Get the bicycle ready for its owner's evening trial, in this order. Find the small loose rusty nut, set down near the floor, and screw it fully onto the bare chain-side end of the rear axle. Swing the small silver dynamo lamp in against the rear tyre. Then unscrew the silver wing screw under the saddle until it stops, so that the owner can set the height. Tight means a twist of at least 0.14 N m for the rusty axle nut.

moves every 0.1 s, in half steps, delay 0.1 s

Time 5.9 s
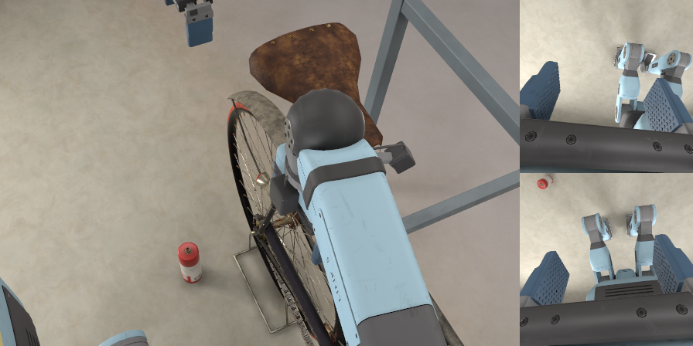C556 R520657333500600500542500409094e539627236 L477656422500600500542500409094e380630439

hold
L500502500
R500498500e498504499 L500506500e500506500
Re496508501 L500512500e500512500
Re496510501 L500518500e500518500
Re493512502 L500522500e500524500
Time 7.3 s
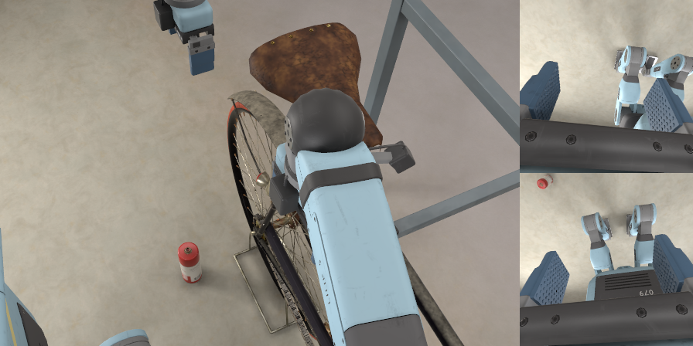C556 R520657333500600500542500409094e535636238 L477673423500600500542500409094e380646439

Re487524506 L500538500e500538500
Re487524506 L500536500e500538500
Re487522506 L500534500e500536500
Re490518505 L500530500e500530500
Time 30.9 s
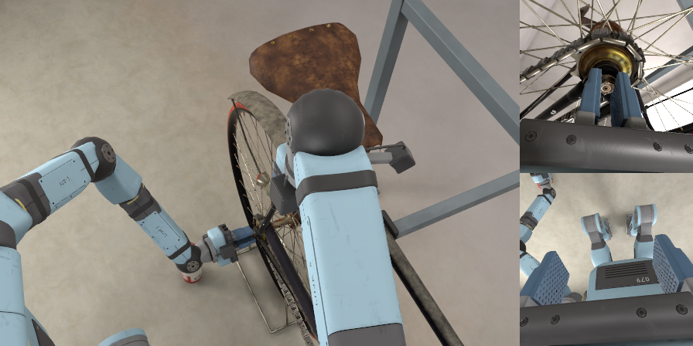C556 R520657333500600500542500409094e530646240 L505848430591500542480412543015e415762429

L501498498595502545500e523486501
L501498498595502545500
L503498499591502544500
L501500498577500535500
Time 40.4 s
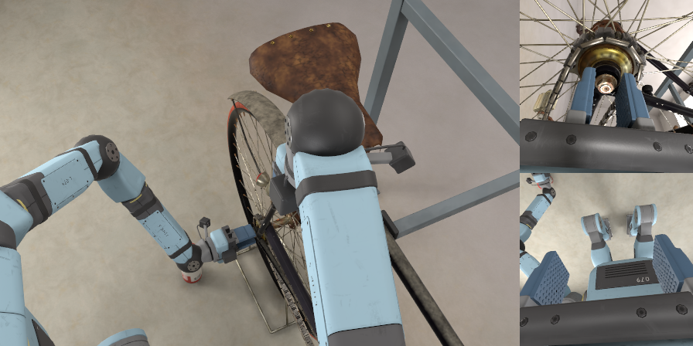C556 R520657333500600500542500409094e530646240 L505848430591500542494401514026e417761430

L500500500407500456500e484510499
L501500498405500455500
L500500500405500455500
L498502499405500457500e484508499
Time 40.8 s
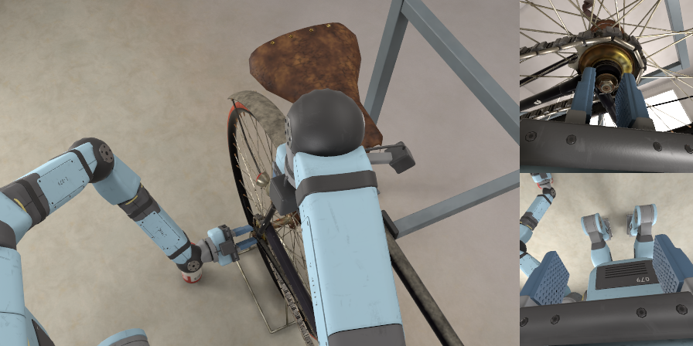C556 R520657333500600500542500409094e530646240 L505848430591500542466442574026e413763429

L500500500405500455500
L500500500405500455500
L499500502405500455500e486508498
L499500502405500455500
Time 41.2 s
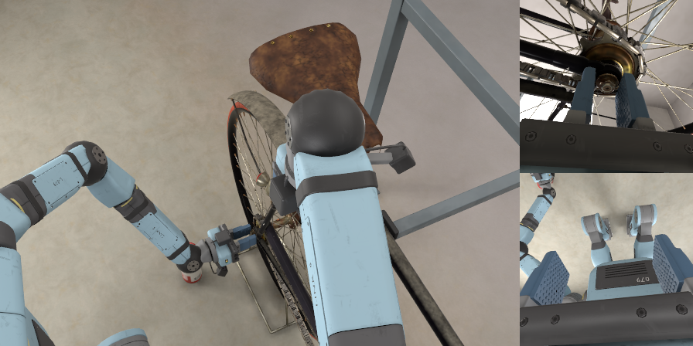C556 R520657333500600500542500409094e530646240 L505848430591500542459518589026e409766429

L500500500405500457500
L500500500405500457500e488506498
L500500500405500455500
L501500498405500455500
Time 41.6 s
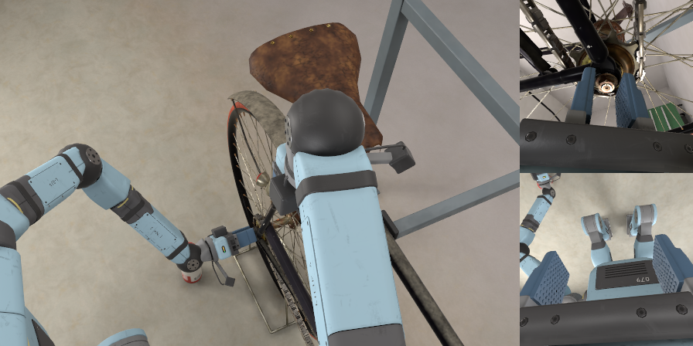C556 R520657333500600500542500409094e530646240 L505848430591501542476583551026e406767428

L501500498405500457500e490506497
L500500500405500457500
L500498500407498456500
L498500499405498455500e490508497
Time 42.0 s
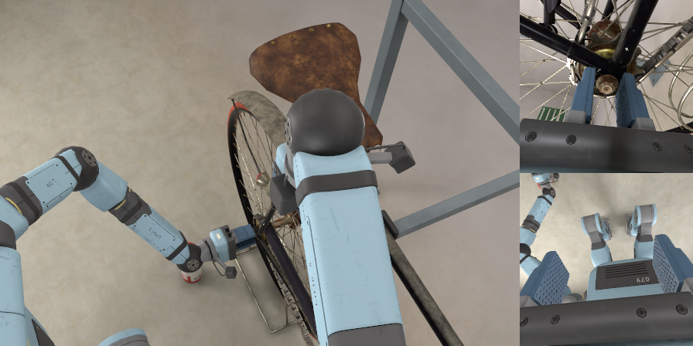C556 R520657333500600500542500409094e530646240 L505848430591501541508598481026e403769427

L500500500405500455500
L501500503405500455500
L500502500416500461500e493506496
L498500499433500468500
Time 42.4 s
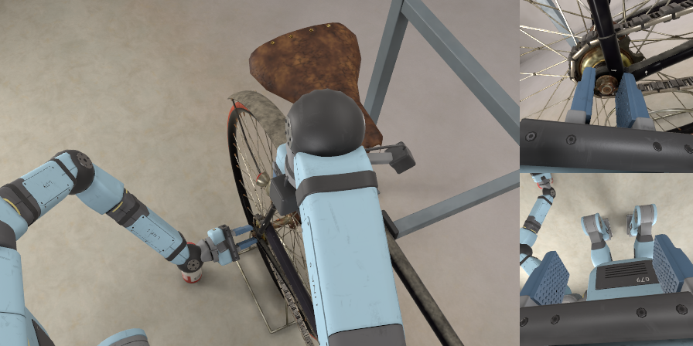C556 R520657333500600500542500409094e530646240 L505848430591500542535553423026e401771426

L500498500456500480500
L500500500480500491500
hold
hold
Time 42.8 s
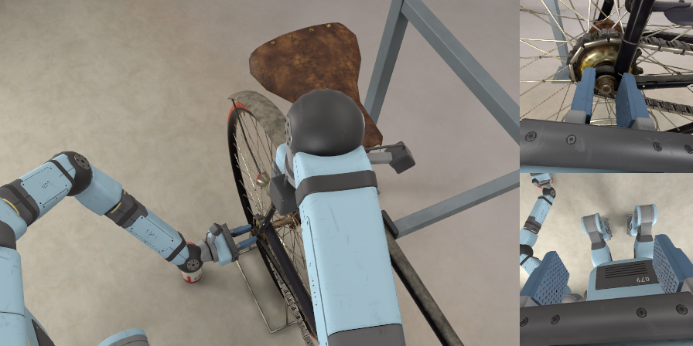C556 R520657333500600500542500409094e530646240 L505848430591500542541517411026e400771426

L500500500502500501474
hold
hold
hold
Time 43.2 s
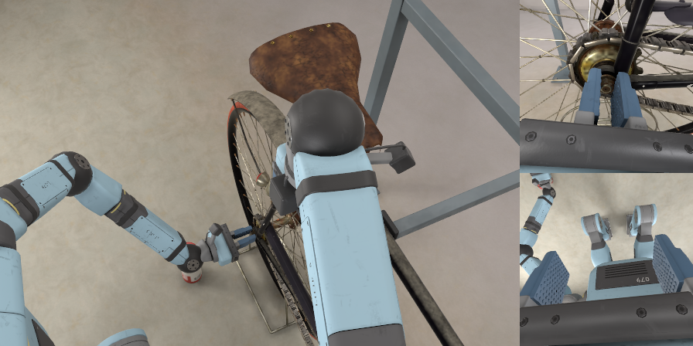C556 R520657333500600500542500409094e530646240 L505848430591500542541517411015e400772426

L500500500511500506500
L500500500533500515500
L500500500559502527500e509494505
L500500500578502538500
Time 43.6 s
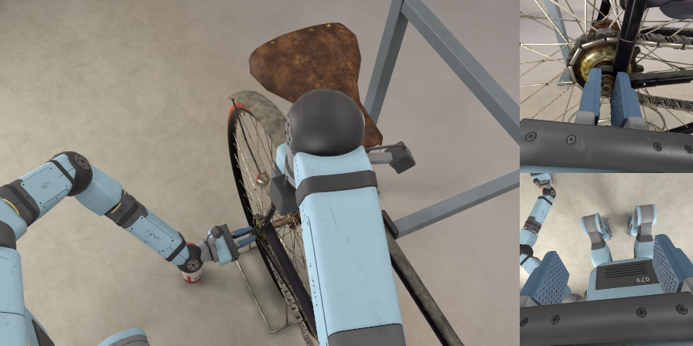C556 R520657333500600500542500409094e530646240 L505848430591500542540530413015e400772426

L500500500590500541500
L499500502595500545500e511490504
L499500502595500545500
L499500502595500545500
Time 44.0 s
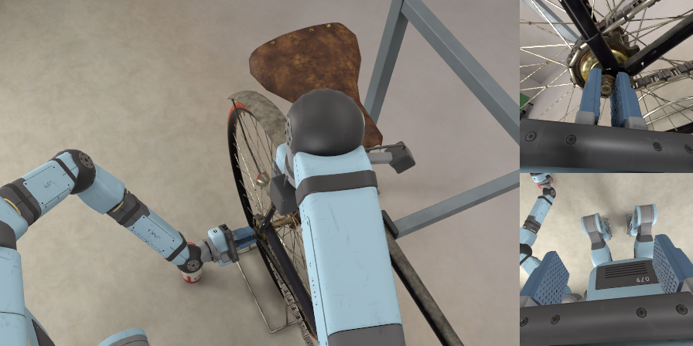C556 R520657333500600500542500409094e530646240 L505848430591500542521585453015e402770427

L499500502595500545500e513490506
L499500502595500545500
L499498502595500545500
L499498502595502545500e513488506
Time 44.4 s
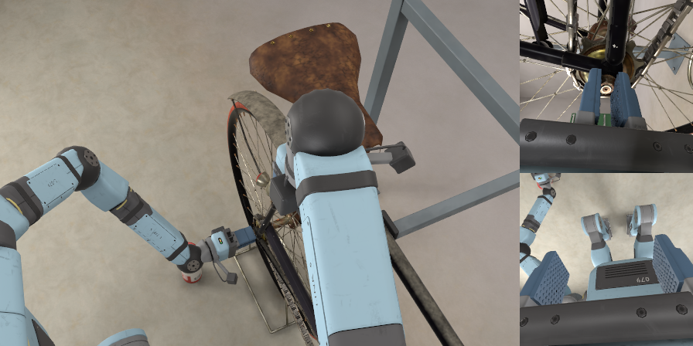C556 R520657333500600500542500409094e530646240 L505848430591500542489597522015e405768428

L499498502595500545500
L499498502595500543500
L499498502595500543500e518488504
L501498503595500543500
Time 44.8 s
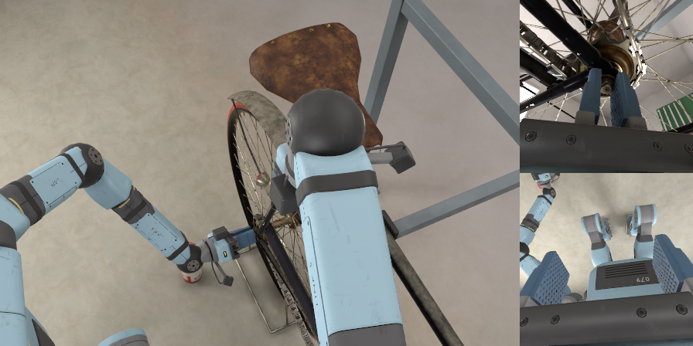C556 R520657333500600500542500409094e530646240 L505848430591501542463550579015e407766428

L502498501595502545500
L500498500595500545500
L500498500595500543500e518488504
L500498500595502543500
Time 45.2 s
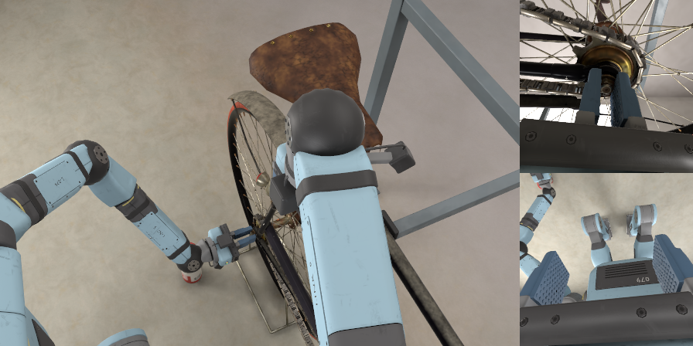C556 R520657333500600500542500409094e530646240 L505848430591501542460472587015e411764429

L500498500595502545500
L500498500595500545500e521488500
L501498498595502545500
L503498499595502545500
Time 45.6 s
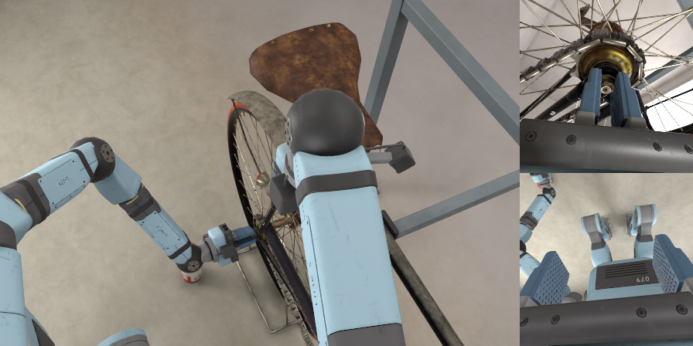C556 R520657333500600500542500409094e530646240 L505848430591500542480412543015e415762429

L503498499595502545500e523488501
L501498498595502545500
L501498498586502540500
L501500498567500532500
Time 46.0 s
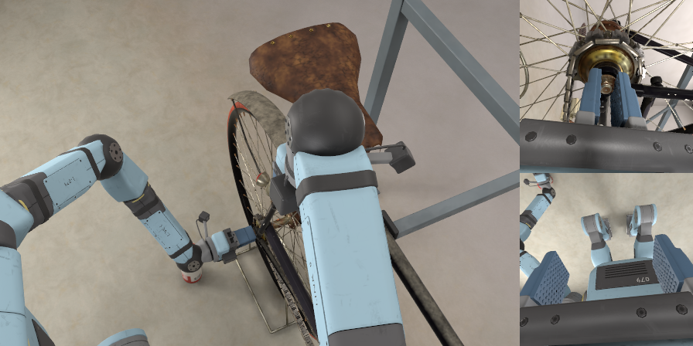C556 R520657333500600500542500409094e530646240 L505848430591501542513405473015e419759430

L501500498544500520500e515492499
hold
L501500498504502501500
hold
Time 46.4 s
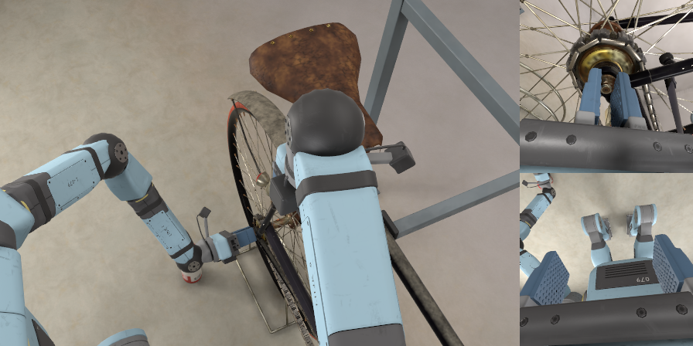C556 R520657333500600500542500409094e530646240 L505848430591500542527423442015e422758429

L501500498500500500500
hold
hold
L501500498500500500511
hold
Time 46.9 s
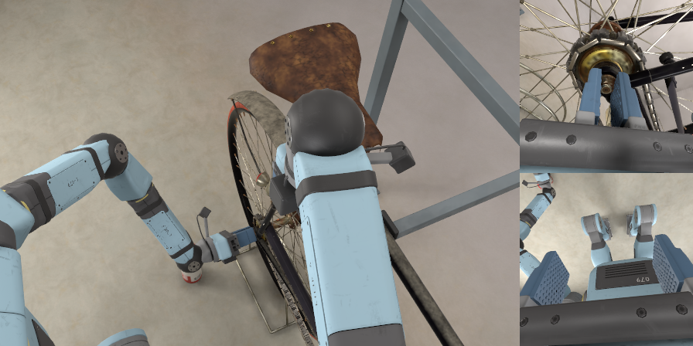C556 R520657333500600500542500409094e530646240 L505848430591500542527424441015e422758429

hold
hold
L499500502487502494500
L499500502465500485500
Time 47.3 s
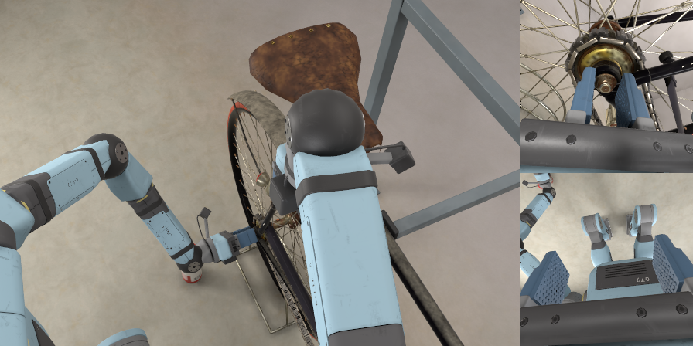C556 R520657333500600500542500409094e530646240 L506848430591500542527423442026e422758429

L498500499441500473500
L500500500422500462500
L500500500410500459500e483508501
L500500500406500458500
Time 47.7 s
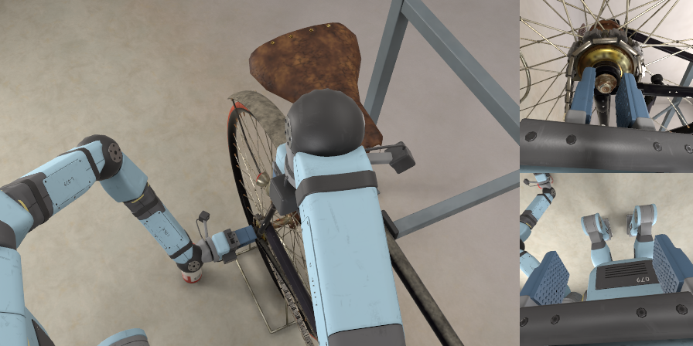C556 R520657333500600500542500409094e530646240 L505848430591500542506401487026e419760429

L500500500405500455500
L497502501405500455500e482512498
L500500500405500455500
L500498500405500455500
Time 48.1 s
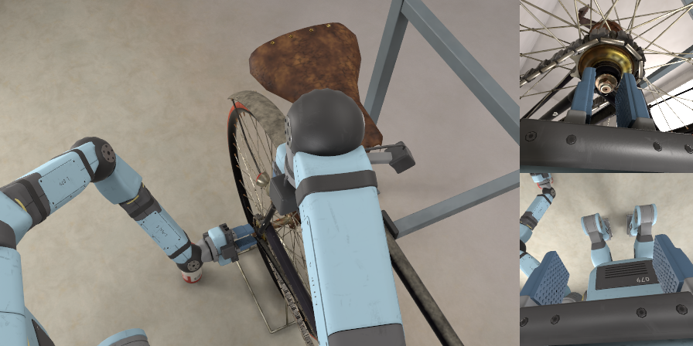C556 R520657333500600500542500409094e530646240 L505848430591500542475420555026e415762429

L500500500405500455500e485508500
L500502500405500457500
L503498499405500455500
L500498500405500455500e486508498
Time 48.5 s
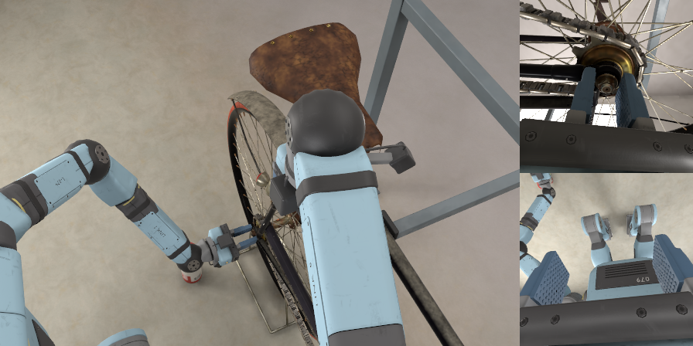C556 R520657333500600500542500409094e530646240 L506848430591501542459488590026e411764429

L498502499405500455500
L499500502405500457500
L498500499406500458500e486508498
L500500500407498456500
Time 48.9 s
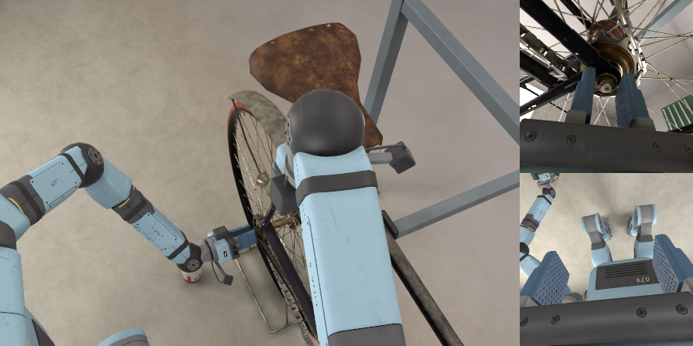C556 R520657333500600500542500409094e530646240 L505848431591501542467563571026e407766429

L501502498405498455500
L500500500405500455500e490506497
L500498500405500455500
L500500500405500455500
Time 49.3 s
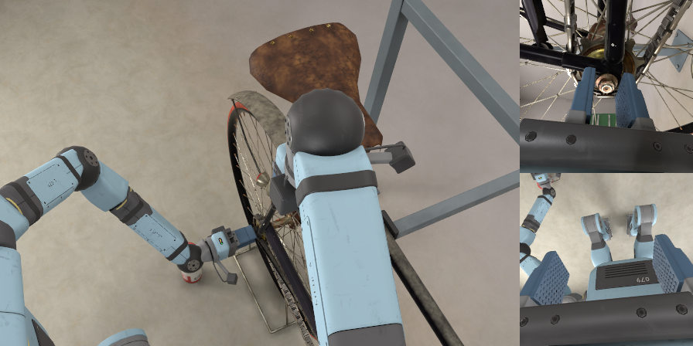C556 R520657333500600500542500409094e530646240 L505848430591500542496600508026e405768428

L500502500405500455500e490506497
L500500500405500457500
L500498500405500457500
L500500500405500455500e490506497
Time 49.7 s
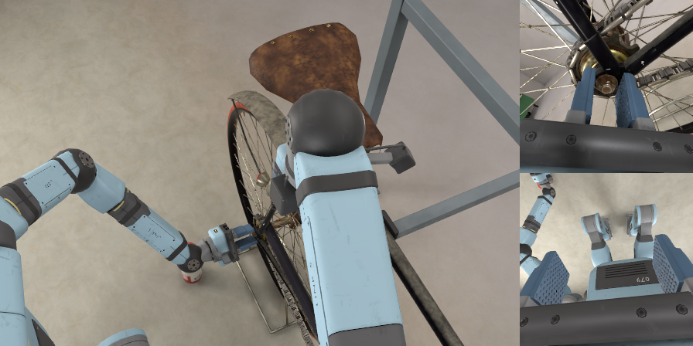C556 R520657333500600500542500409094e530646240 L505848430591501542527576441026e402770427

L500500500417500459500
L500500500433500468500
L498500499456500480500
L500500500482500492500
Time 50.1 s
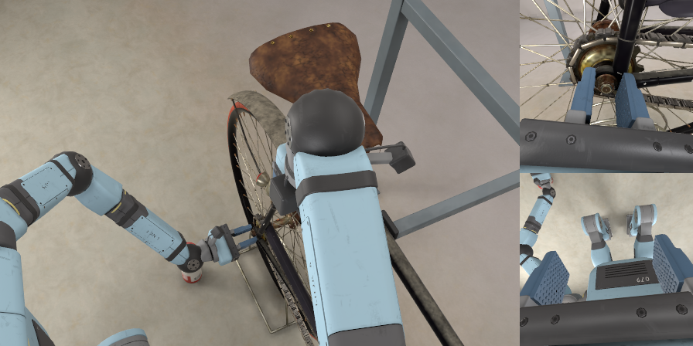C556 R520657333500600500542500409094e530646240 L505848430591500542541522411026e400772426

L500502500496500499500
L500500500
L500500500500500500474
hold
hold
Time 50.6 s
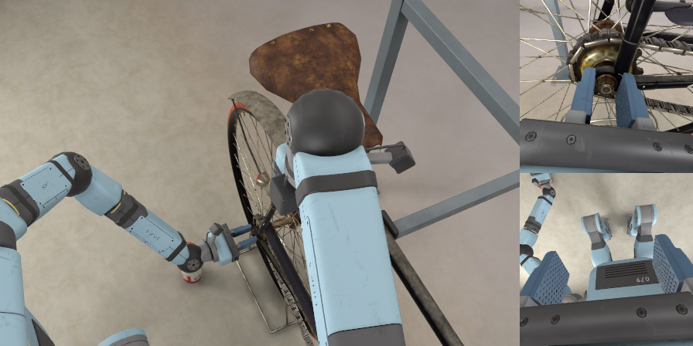C556 R520657333500600500542500409094e530646240 L505848430591500542541517411026e400772426

hold
hold
hold
L500500500513500506500
L500500500535500515500
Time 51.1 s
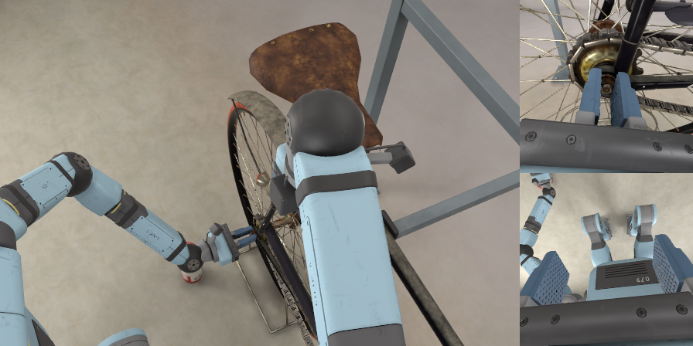C556 R520657333500600500542500409094e530646240 L505848430591500542541519411015e400772426

L500500500559500527500e510492503
L500500500582500539500
L500500500595502545500
L500500500597502546500e513490506
